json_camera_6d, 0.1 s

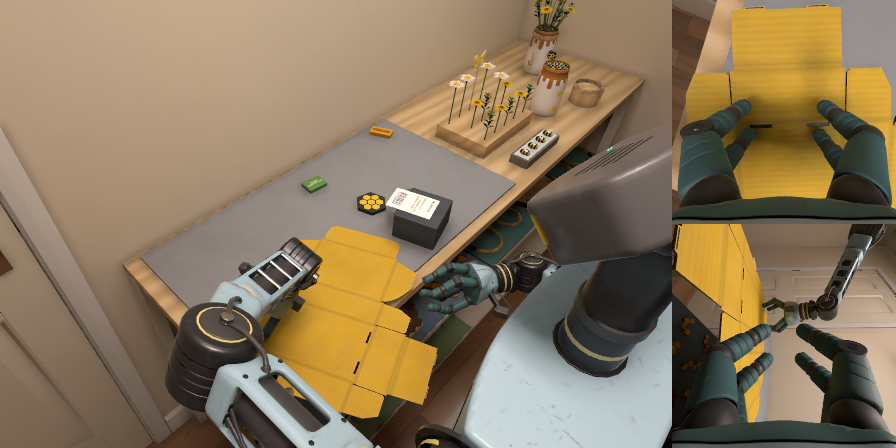R 191 138 945, -97 17 -19, 1 -73 -69, 25, tips 19 -21 131, 19 20 131, -19 20 131, -19 -21 131. L -144 192 979, -35 57 75, 40 -63 67, 68, tips 19 42 131, 19 -42 131, -19 -42 132, -19 42 132. Base. Camera 846, 0 -73 -69
{"right": {"position": [0.191, 0.138, 0.945], "rotation": [0.255, 0.666, -0.701, 0.008, -0.726, -0.687], "gripper": 0.025, "thumb": [0.019, -0.021, 0.131], "index": [0.019, 0.020, 0.131], "middle": [-0.019, 0.020, 0.131], "ring": [-0.019, -0.021, 0.131]}, "left": {"position": [-0.144, 0.192, 0.979], "rotation": [-0.846, -0.533, 0.009, 0.402, -0.628, 0.666], "gripper": 0.068, "thumb": [0.019, 0.042, 0.131], "index": [0.019, -0.042, 0.131], "middle": [-0.019, -0.042, 0.132], "ring": [-0.019, 0.042, 0.132]}, "base": [0.000, 0.000, 0.000]}

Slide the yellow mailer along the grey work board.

{"right": {"position": [0.187, 0.136, 0.951], "rotation": [0.256, 0.661, -0.705, 0.003, -0.730, -0.684], "gripper": 0.026, "thumb": [0.019, -0.022, 0.131], "index": [0.019, 0.021, 0.131], "middle": [-0.019, 0.021, 0.131], "ring": [-0.019, -0.021, 0.131]}, "left": {"position": [-0.148, 0.191, 0.985], "rotation": [-0.849, -0.529, 0.015, 0.402, -0.626, 0.668], "gripper": 0.068, "thumb": [0.019, 0.042, 0.131], "index": [0.019, -0.042, 0.131], "middle": [-0.019, -0.042, 0.131], "ring": [-0.019, 0.041, 0.132]}, "base": [0.000, 0.000, 0.000]}
